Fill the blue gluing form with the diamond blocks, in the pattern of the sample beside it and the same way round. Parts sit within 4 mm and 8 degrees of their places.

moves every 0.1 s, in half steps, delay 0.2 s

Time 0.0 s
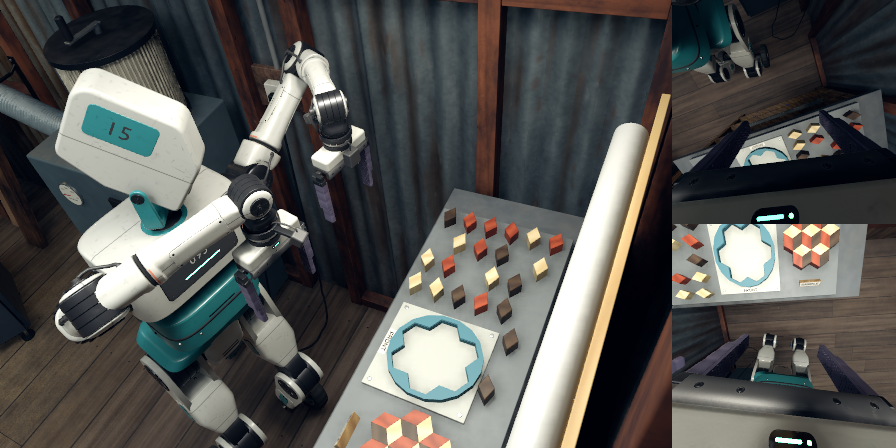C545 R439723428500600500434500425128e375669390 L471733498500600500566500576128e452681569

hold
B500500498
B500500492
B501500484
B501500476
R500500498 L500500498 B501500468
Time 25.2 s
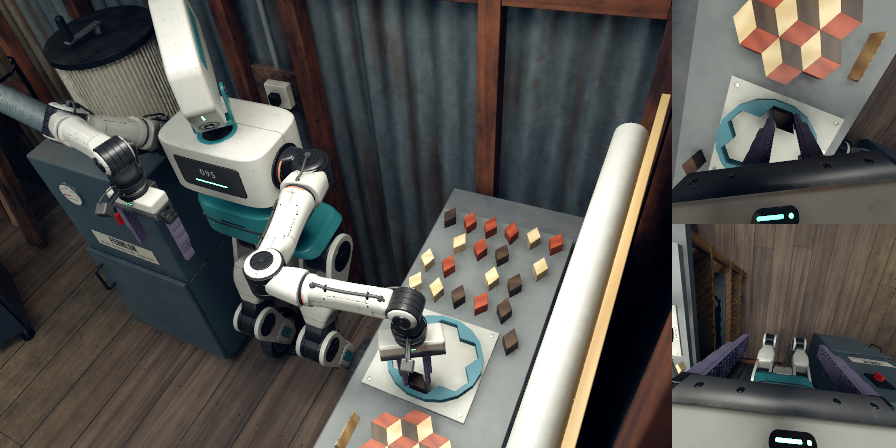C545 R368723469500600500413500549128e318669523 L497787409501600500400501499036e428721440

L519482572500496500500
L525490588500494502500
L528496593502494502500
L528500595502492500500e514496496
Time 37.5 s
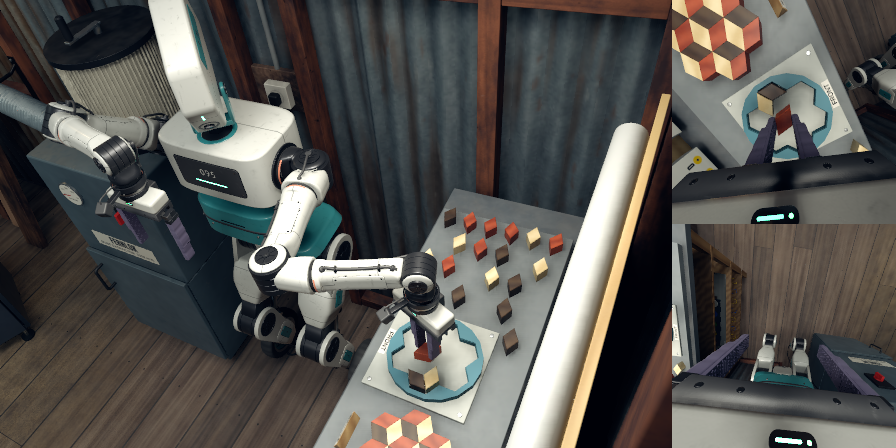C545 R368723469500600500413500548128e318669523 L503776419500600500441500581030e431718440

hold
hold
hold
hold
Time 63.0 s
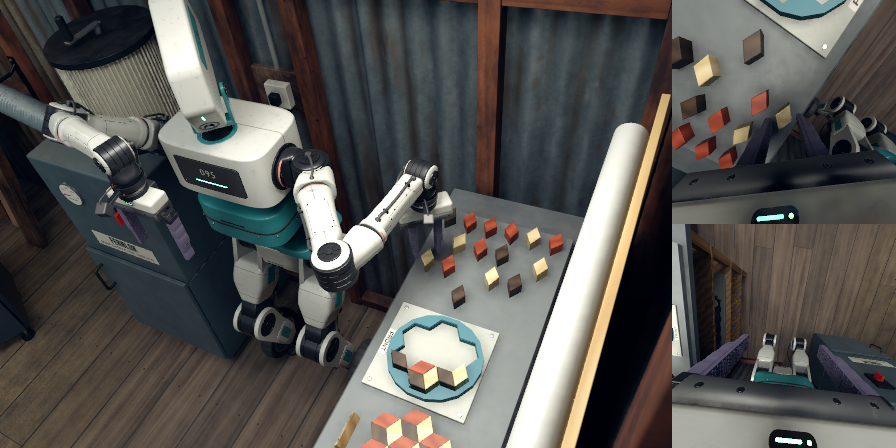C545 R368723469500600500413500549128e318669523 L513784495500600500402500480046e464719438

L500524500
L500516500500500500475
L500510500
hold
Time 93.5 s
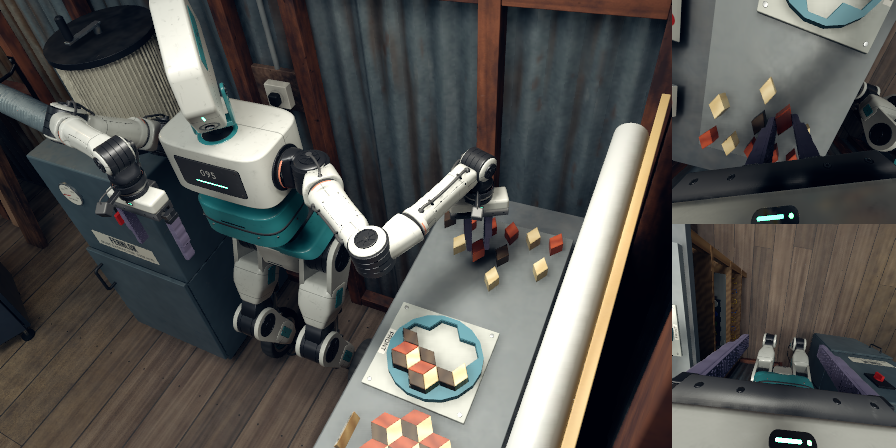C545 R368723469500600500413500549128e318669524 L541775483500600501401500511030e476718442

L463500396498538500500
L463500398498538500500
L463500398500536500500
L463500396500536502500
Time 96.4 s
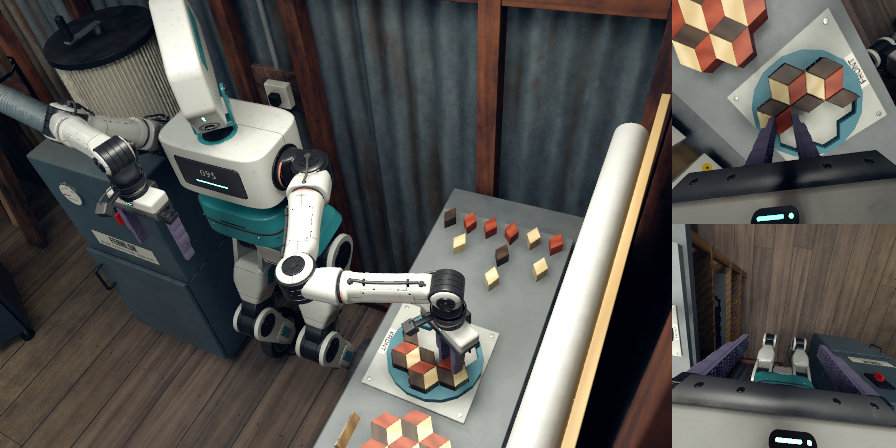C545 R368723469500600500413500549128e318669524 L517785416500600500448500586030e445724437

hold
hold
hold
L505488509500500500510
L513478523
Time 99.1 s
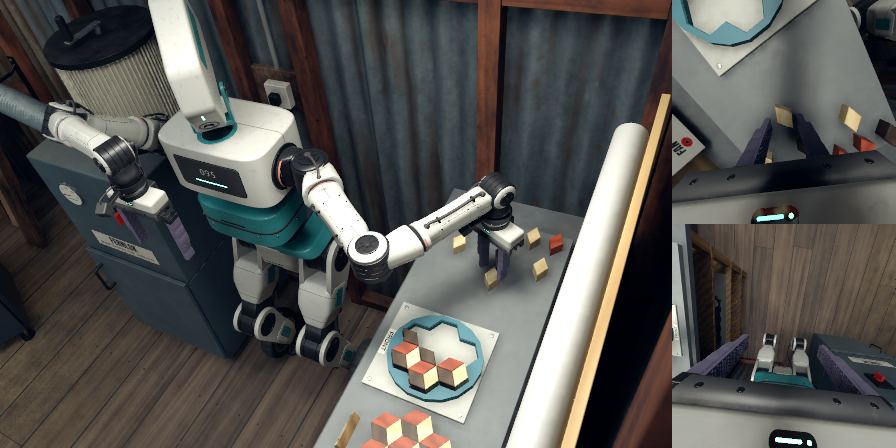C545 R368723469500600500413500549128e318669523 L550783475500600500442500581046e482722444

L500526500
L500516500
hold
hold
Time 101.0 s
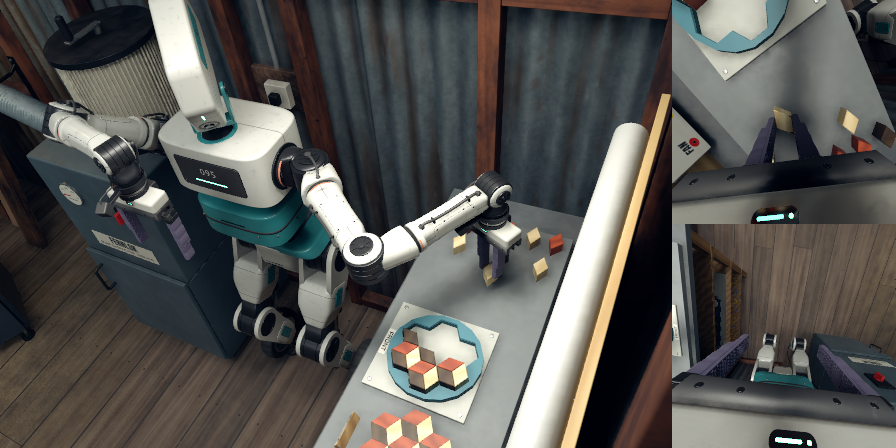C545 R368723469500600500413500548128e318669523 L548779472501600500442501581030e478721443

L436498409e421492484
L436502409500504500500e416476488
L437500411500504500500e421476494
L436500409500504500500e433488498
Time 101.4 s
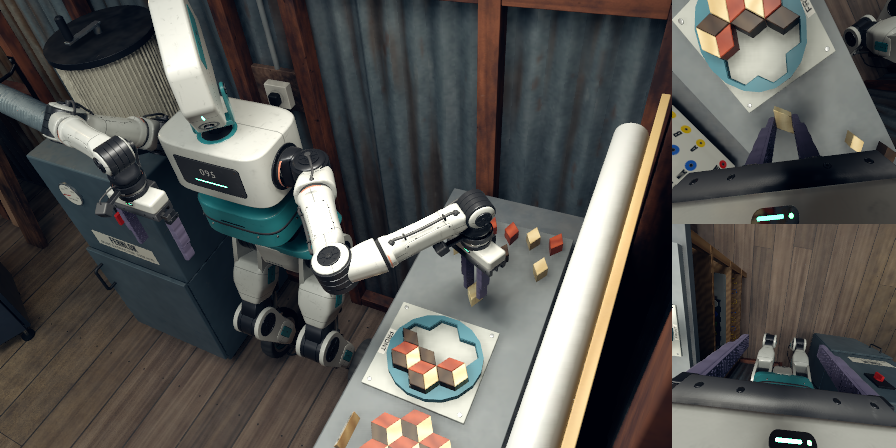C545 R368723469500600500413500549128e318669523 L534775453500600500444500583030e462720438

L439502413500504500500e442498501
L446502424498504500500e452504502
L456504439498504502500
L473506459
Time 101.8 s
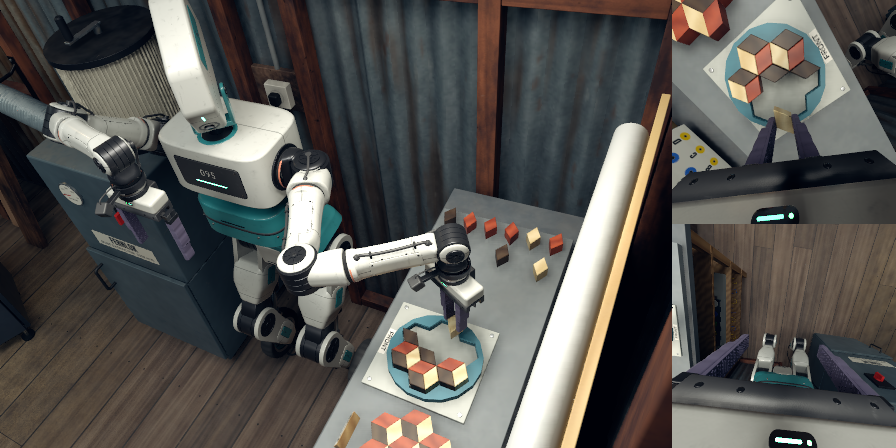C545 R368723469500600500413500549128e318669524 L520776433501600501446499584030e445717438

L485508476498502500500
hold
L498502498
hold
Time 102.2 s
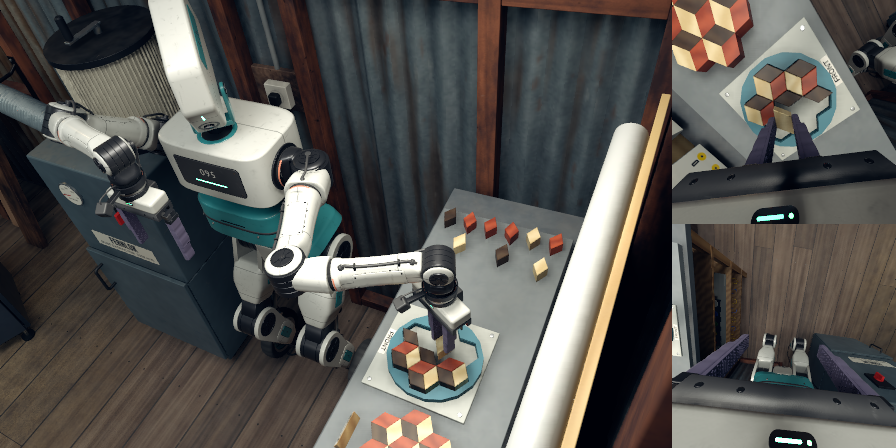C545 R368723469500600500413500548128e318669523 L513777424500600500448500585030e440719438

hold
hold
L500510502
L500520500
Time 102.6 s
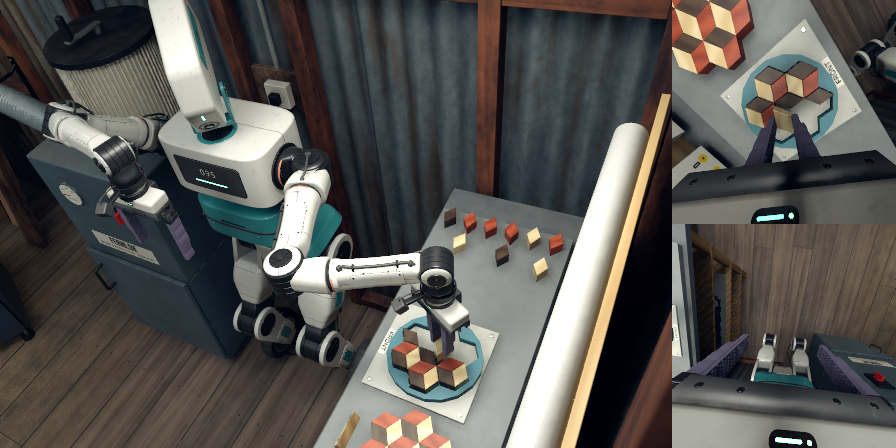C545 R368723469500600500413500549128e318669523 L513777423500600500448500586030e440719438

L498526496
L495526493
L498524496
L498520498
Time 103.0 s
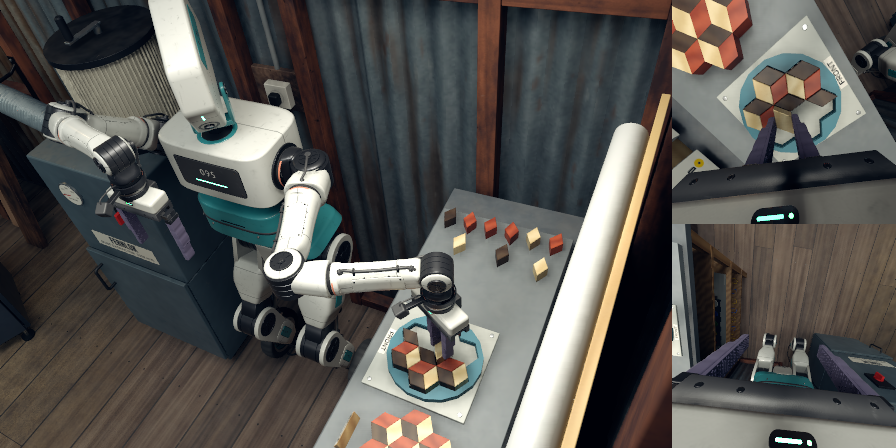C545 R368723469500600500413500549128e318669523 L513782423500600500448500586030e439721438

L498512500
L500506500500500500510
L500502500500500500506
hold
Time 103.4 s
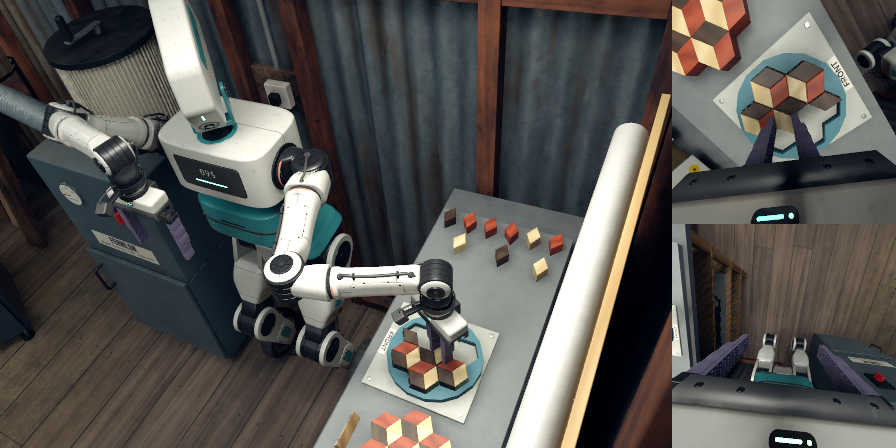C545 R368723469500600500413500549128e318669523 L512785423500600500448500586030e439723438

hold
hold
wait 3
L507488509500502500510
L515478522
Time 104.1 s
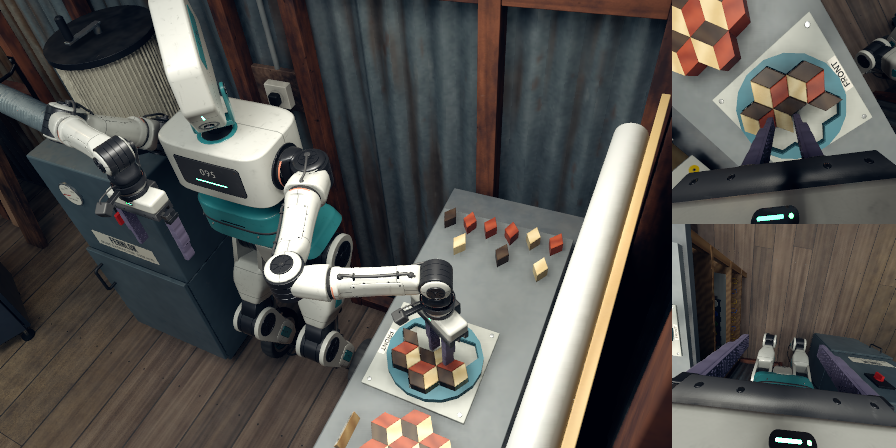C545 R368723469500600500413500549128e318669523 L512785422500600500448500586036e439723438

L530480545
L542486563500502500500
L550492574
L552498576502502500500e550494498
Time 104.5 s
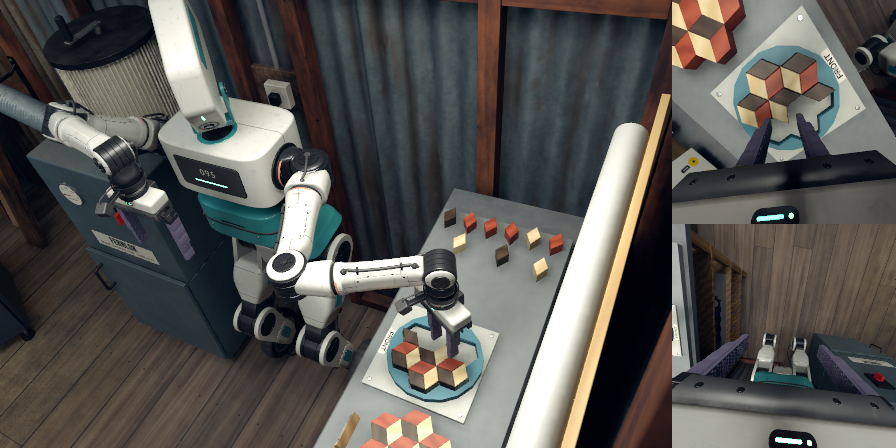C545 R368723469500600500413500549128e318669523 L516782428500600500449500586046e442722438

L552500578502504500500e557492501
L552500578
L550500576500502500500
L550498576500502500500
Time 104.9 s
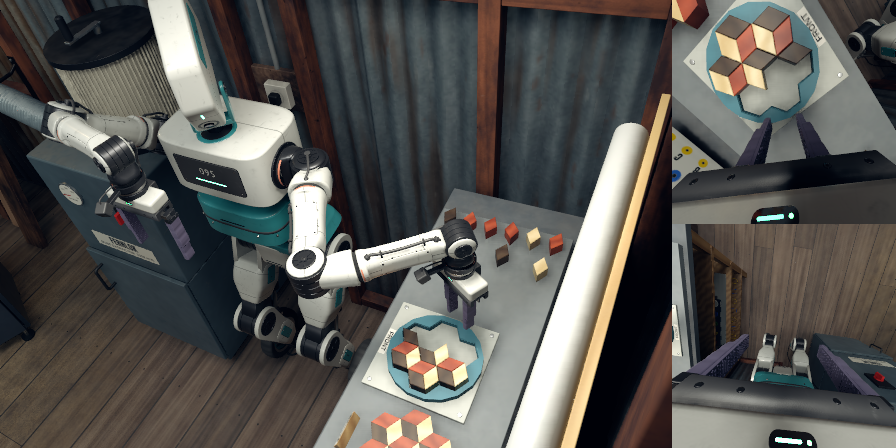C545 R368723469500600500413500549128e318668523 L527781444500600500451500587046e453720437

L552500578502502500500
L552500578502502500500
L552500576500504500500
L550500576
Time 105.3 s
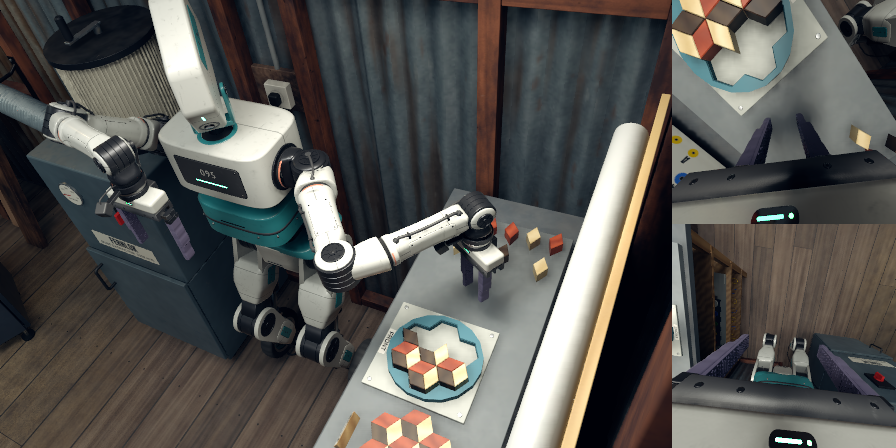C545 R368723469500600500413500548128e318669523 L539781462500600500452500588046e467720439

L550502576500502498500
L550502574502502498500
L547504569502502500500
L540508560500502500500
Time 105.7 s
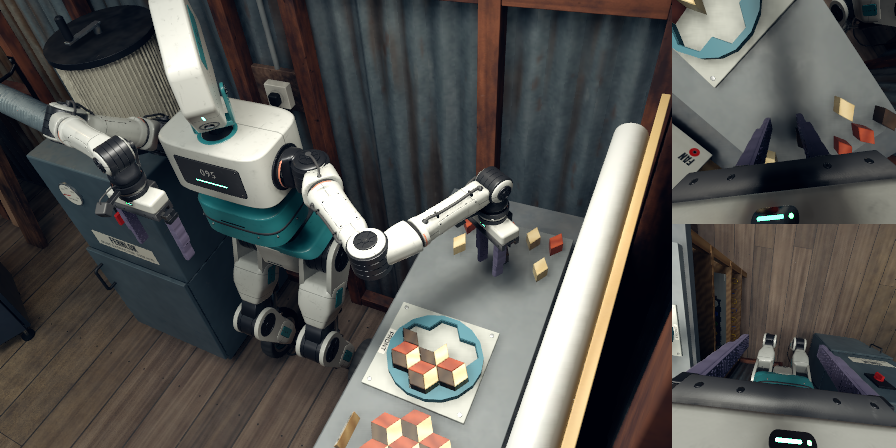C545 R368723469500600500413500548128e318669523 L550781479500600500454500589046e484719445

L527510541500502498500
L515510520
L505508507
hold
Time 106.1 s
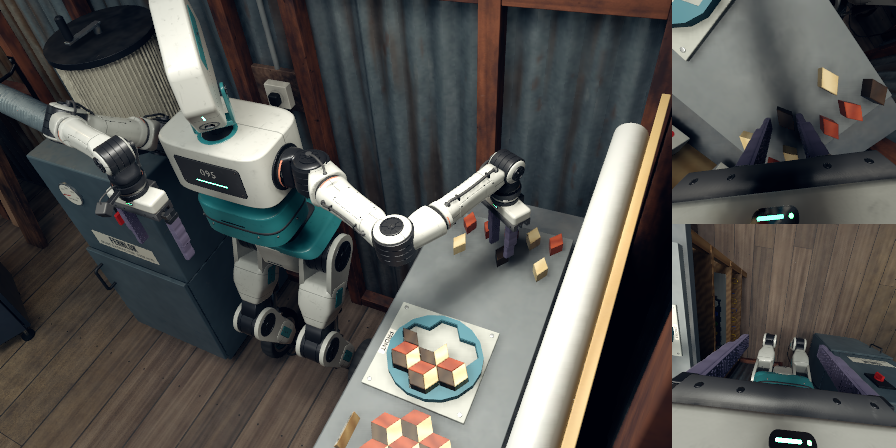C545 R368723469500600500413500548128e318669523 L559783491500600500456500590046e495719452

hold
hold
hold
L500512500500498500500
L502524500500494500500
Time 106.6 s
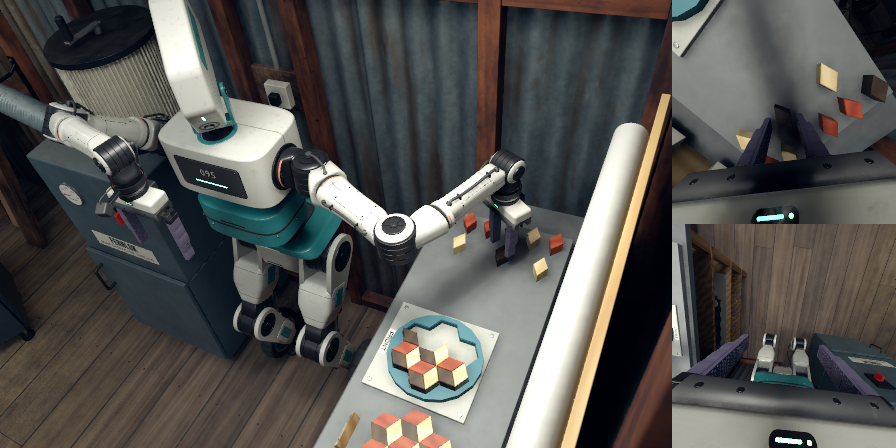C545 R368723469500600500413500549128e318669523 L559784492500600500456500590046e496720452

L502524500
L500516498
L500508500
hold
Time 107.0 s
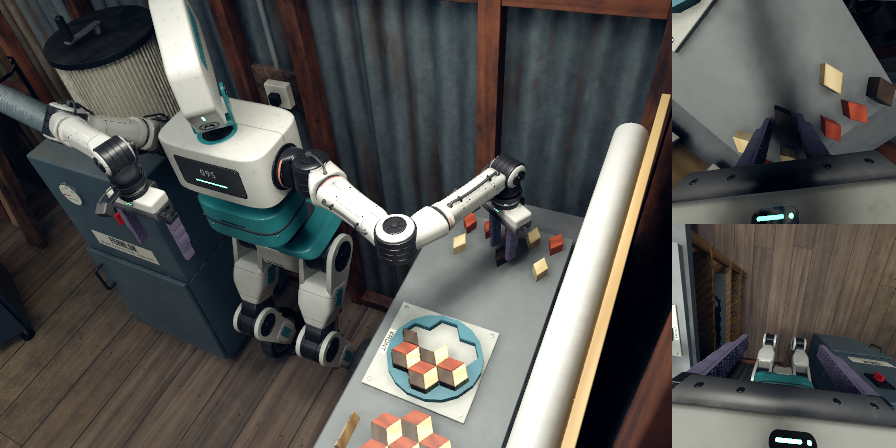C545 R368723469500600500413500548128e318669523 L560787492500600500454500589046e496720452

L500500500
L500500500500500500475
hold
L500502500
hold
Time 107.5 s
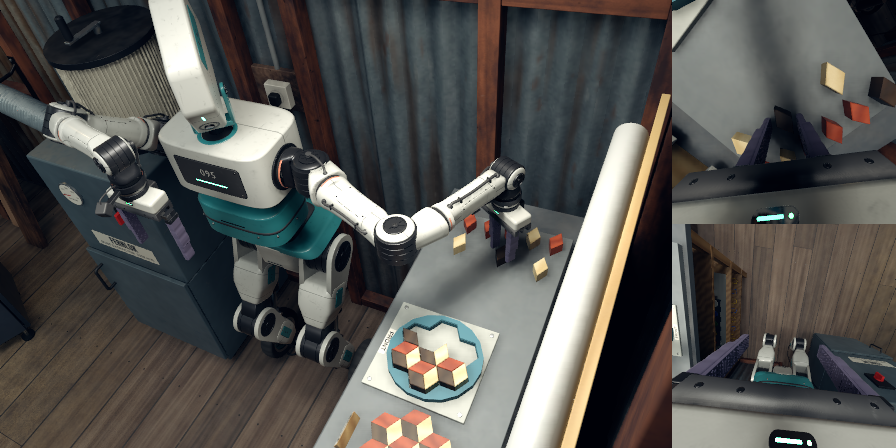C545 R368723469500600500413500548128e318669523 L560789492500600500454500589046e496720452

hold
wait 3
L500486500
L498468496
L490450485500494500500
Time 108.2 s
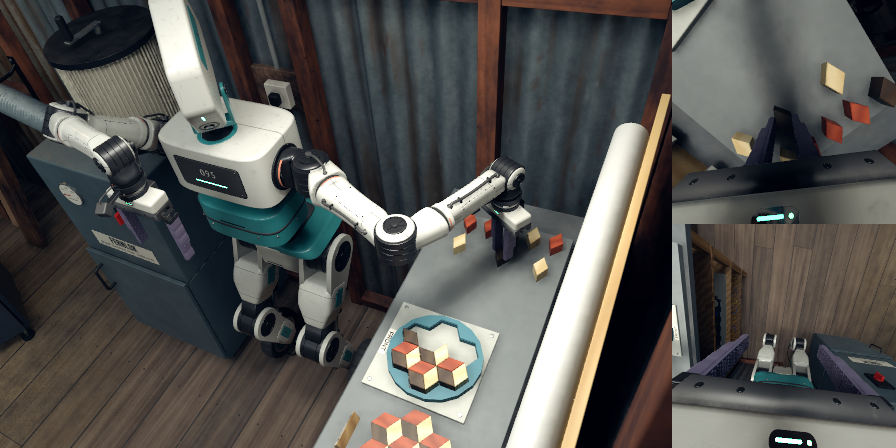C545 R368723469500600500413500548128e318669523 L560789492500600500454500589030e496720452

L482442470500486500500
L471454447500476502500
L461474426500468502500
L453490415500464500500
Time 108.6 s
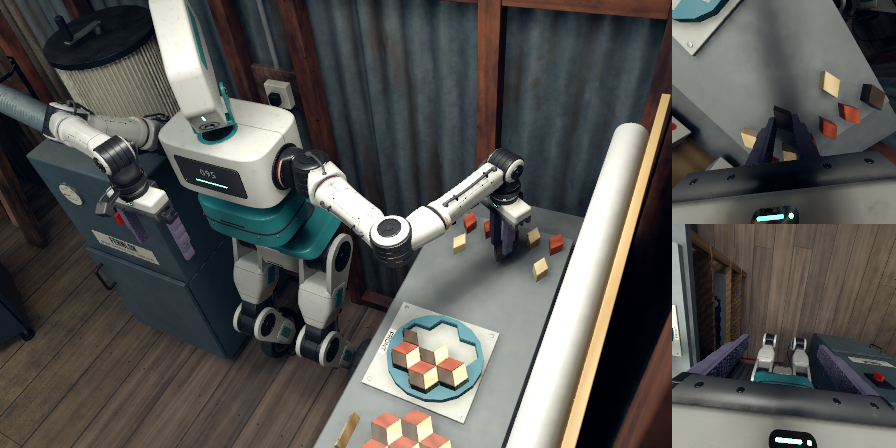C545 R368723469500600500413500549128e318669523 L558779489501600500449500586030e493719450

L453496413500462500500
L453500415498462500500
L453502415498464500500
L453500415498464500500
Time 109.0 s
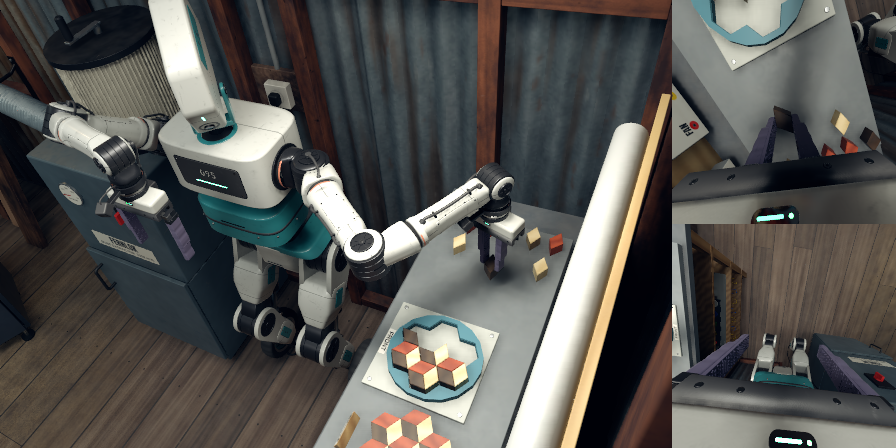C545 R368723469500600500413500549128e318669523 L548775471501600501428500570030e479719443

L453500413500464502500
L453500415500462502500
L453500415498462500500
L453500415498464500500
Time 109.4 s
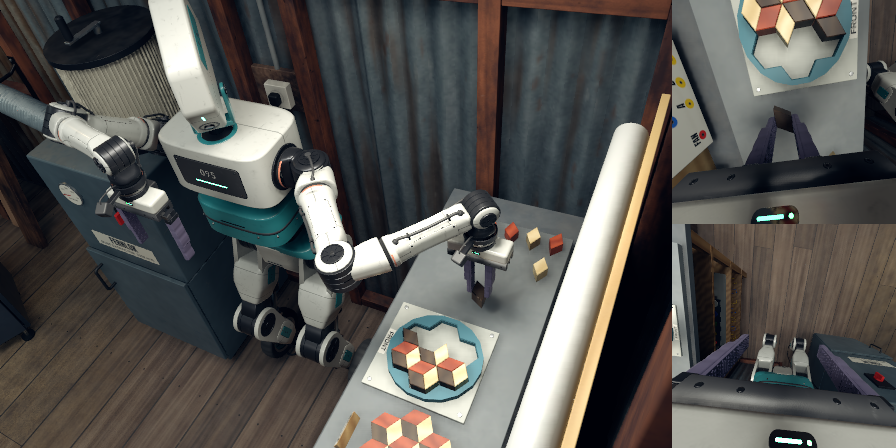C545 R368723469500600500413500549128e318669523 L536775450500600501410500544030e461721438

L453502415500464500500
L458504423500462500500
L466504436498464500500
L477506459498472500500
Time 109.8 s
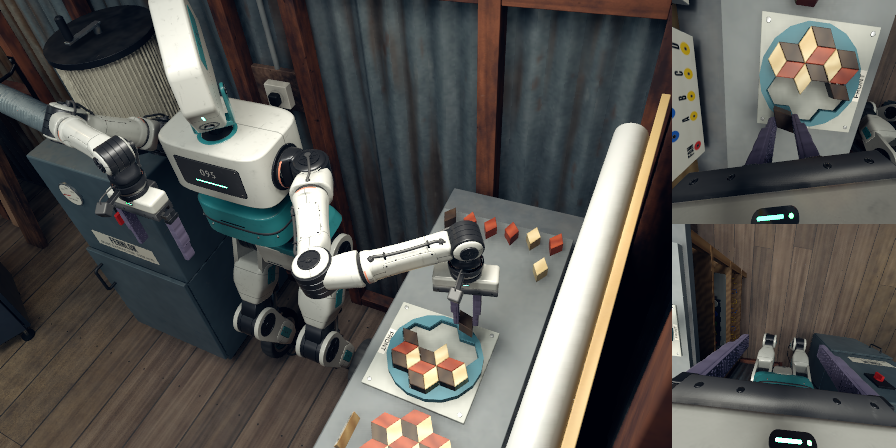C545 R368723469500600500413500548128e318669523 L527775434500600501402500521030e453721437

L487506475498482500500
L495504489
L498502496500498500500
L500500500
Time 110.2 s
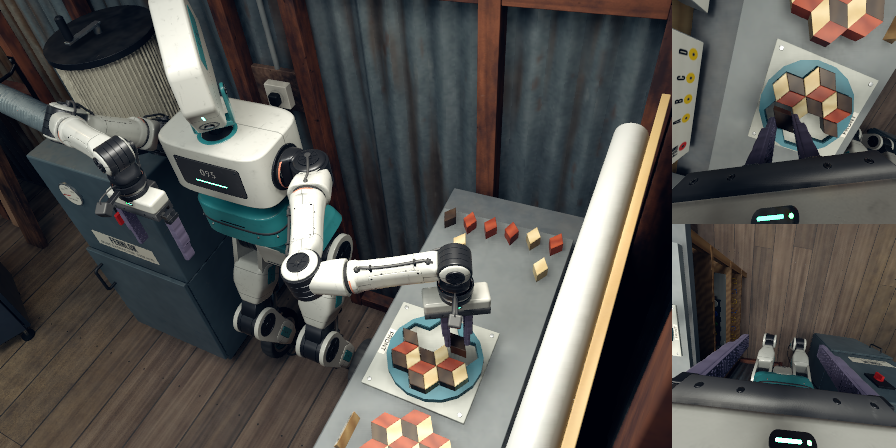C545 R368723469500600500413500548128e318669523 L521777423500600500400500500030e448722437

hold
hold
L500510502
L500522502
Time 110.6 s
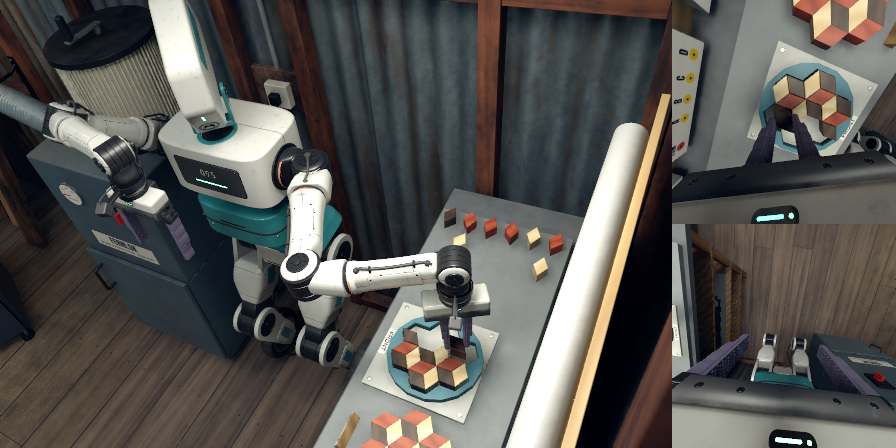C545 R368723469500600500413500549128e318669523 L521777423500600500400500499030e448722437

L498526500
L496526499
L496524499
L498520500
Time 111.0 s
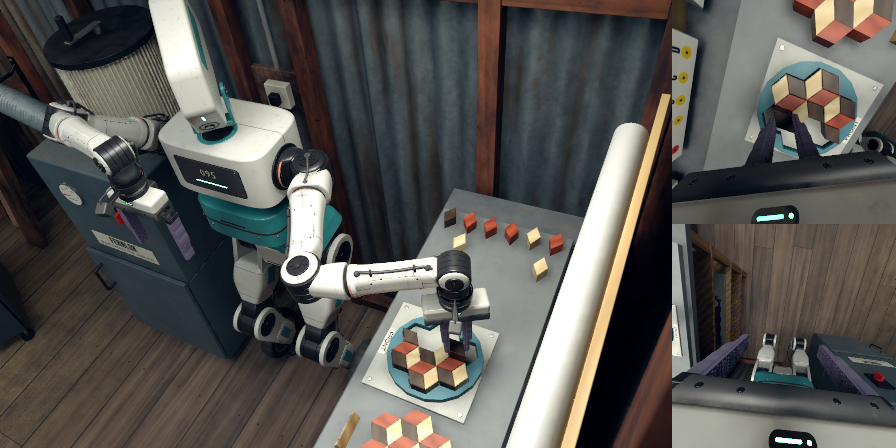C545 R368723469500600500413500549128e318669523 L520781423500600500400500499030e448724437

L500514500
L500506500500500500510
L500502500500500500506
hold
